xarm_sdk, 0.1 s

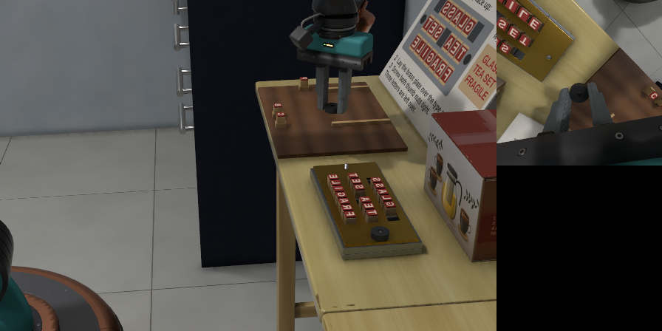R 657 159 113, 0 0 -100, -90 44 0, 24. Camera 613 -1014 606, -7 88 -46, 100 7 -2
arm.set_servo_cartesian([657.2, 159.2, 113.5, 179.8, 0.1, -116.2])
arm.set_gripper_position(187)

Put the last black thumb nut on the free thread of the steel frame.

arm.set_servo_cartesian([678.4, 106.4, 100.1, 180.2, -0.1, -114.7])
arm.set_gripper_position(98)
